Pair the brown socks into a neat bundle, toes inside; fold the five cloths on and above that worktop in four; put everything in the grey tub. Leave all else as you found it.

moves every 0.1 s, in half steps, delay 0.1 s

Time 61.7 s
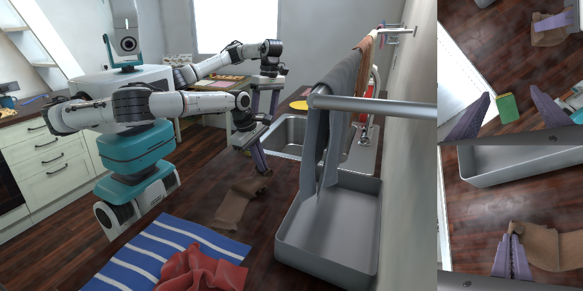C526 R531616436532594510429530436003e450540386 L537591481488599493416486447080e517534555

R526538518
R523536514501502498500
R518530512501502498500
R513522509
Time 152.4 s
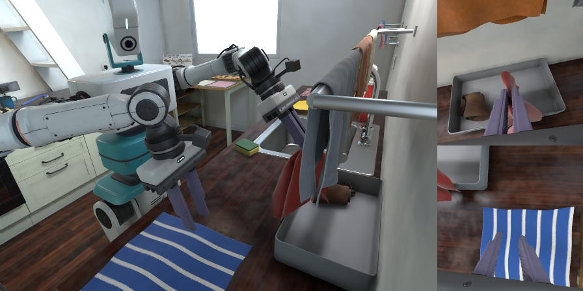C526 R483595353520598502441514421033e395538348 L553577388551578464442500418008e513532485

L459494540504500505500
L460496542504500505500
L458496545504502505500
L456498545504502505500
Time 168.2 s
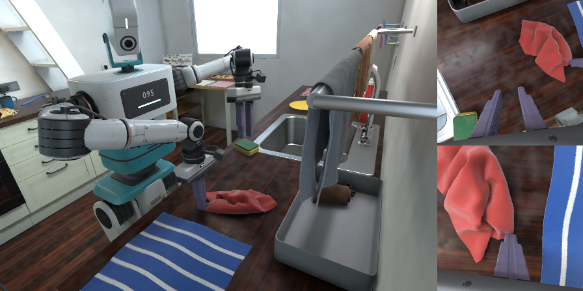C526 R479632408504600498443501418000e425544359 L518595459500598480428486432032e522539546

hold
hold
L491504496497504497497
L479510491495508495500
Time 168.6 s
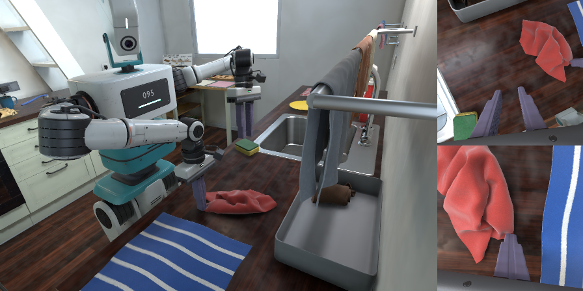C526 R479632408504600498442500419000e425544359 L518595459500598480428486432032e522539546

L470514488493512491500
L464518483491516490500
L459522478489518489490
L454526475489520489485
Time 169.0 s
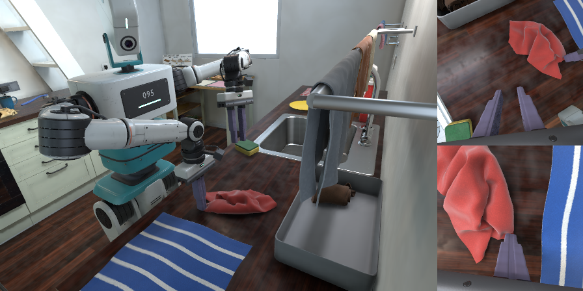C526 R478632408504600498442500419000e425544359 L511599456505597474420488441020e522540546

L453528472489522489500
L456528469488522487495
L458530468488522487500
L459532466489522489500e509510471
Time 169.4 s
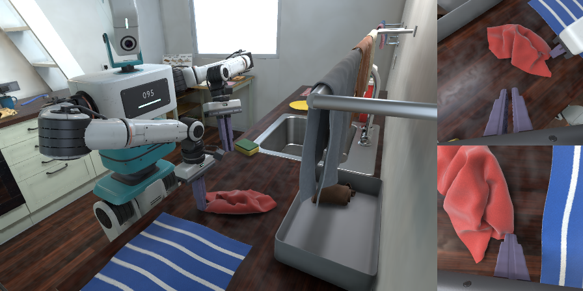C526 R478632408504600498442500419000e425544359 L501605449509593465411492456009e524542543

L463532463487520489500e508510469
L464532460486520487491
R498506499 L466532460489520489500
L467534457487520491500
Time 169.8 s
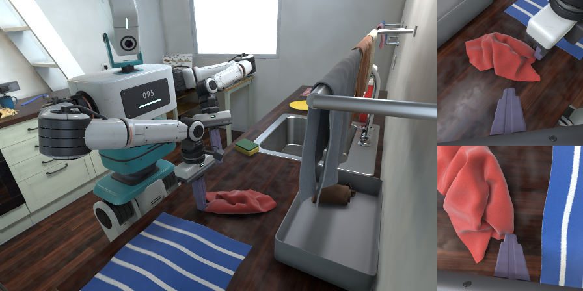C526 R478632408504600498442500419000e425543359 L492612441512588455404498471000e526545535

L468536453486516494500
L468538453486514495500
L473536454487512497500
L476534459487510499500
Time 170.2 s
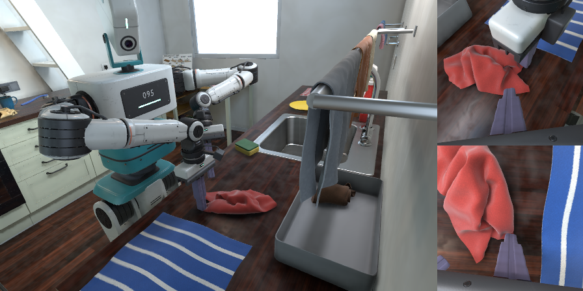C526 R478632408504600498442500419000e425544359 L486619432510584446402500482000e527552525

L482526465489508499500
L486522473493506498500
L494526485
L499530496498500501500
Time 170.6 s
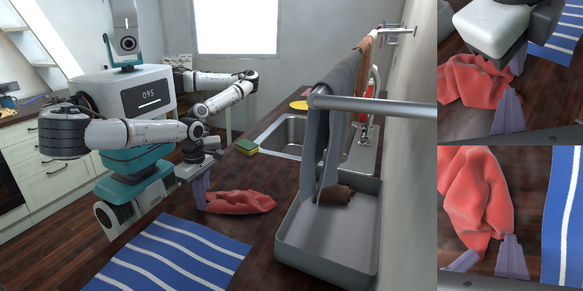C526 R478632408504600498442500419000e425544359 L482626423507579439401501489000e527559519

L500524500
L502516499
L500508500
L501506502
